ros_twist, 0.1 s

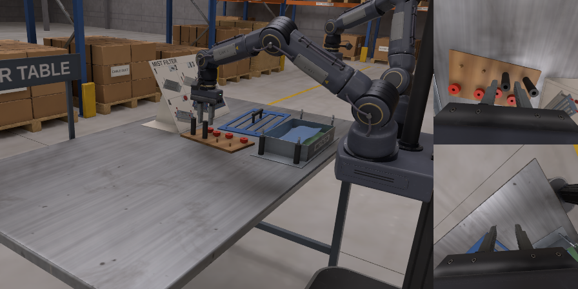R 389 -414 192, 0 0 -100, -82 57 0, 38. L 638 195 78, 0 0 -100, 100 0 0, 34. Base. Camera -144 1409 491, 49 -81 -33, -85 -53 5

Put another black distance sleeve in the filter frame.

right_twist: {linear: {x: 0.000, y: 0.000, z: 0.000}, angular: {x: 0.00, y: 0.00, z: 0.00}}
right_gripper: {position: 0.038}
left_twist: {linear: {x: 0.000, y: -0.003, z: -0.068}, angular: {x: 0.00, y: 0.00, z: 0.00}}
left_gripper: {position: 0.034}
cmd_vel: {linear: {x: 0.000, y: 0.000}, angular: {z: 0.00}}
